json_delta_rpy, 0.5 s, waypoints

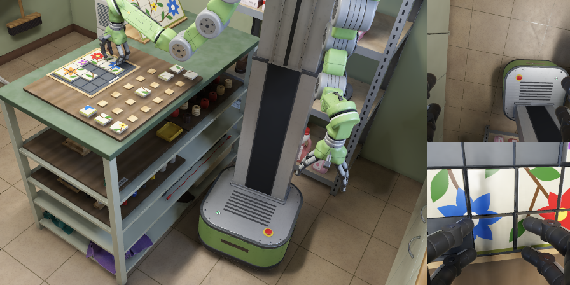R 79 -701 46, -2 -14 -99, -17 -98 14, 51, tips 18 -33 146, 18 34 147, -18 33 146, -18 -33 146. L 369 270 50, 0 0 -100, 0 -100 0, 126, tips 18 74 147, 18 -74 147, -18 -74 147, -18 74 147. Base. Camera 1449 265 1034, -71 -25 -66, -40 91 8

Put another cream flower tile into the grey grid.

{"right": {"position": {"x": 3.4, "y": 17.1, "z": 17.8}, "rotation": {"roll": 7.3, "pitch": -1.0, "yaw": 0.4}, "grip": 0.41, "thumb": {"thumb_x": 0.0, "thumb_y": -1.0, "thumb_z": 0.0}, "index": {"index_x": 0.0, "index_y": 0.4, "index_z": 0.0}, "middle": {"middle_x": 0.0, "middle_y": 0.8, "middle_z": 0.0}, "ring": {"ring_x": 0.0, "ring_y": -0.9, "ring_z": 0.0}}, "left": {"position": {"x": 0.1, "y": 0.6, "z": -0.2}}, "base": {"forward": -0.1, "left": 0.0, "turn_left": 0.0}}
